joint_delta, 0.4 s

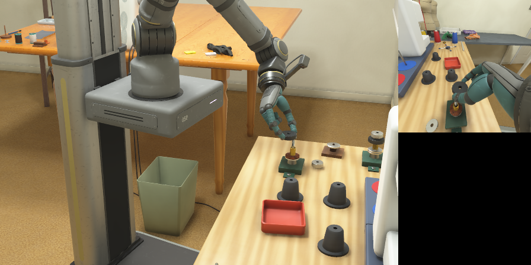R joints 47 37 56 127 80 -73 13, 477 -106 95, 62 -17 -77, -26 -97 0, 19, tips 13 17 104, 12 60 106, 6 37 53. Torso joints 488. Base. Camera 842 -1146 544, -45 80 -38, 87 49 0

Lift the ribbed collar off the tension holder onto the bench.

R560535433482464514530485t501511498i502489497m500500500 B500500500
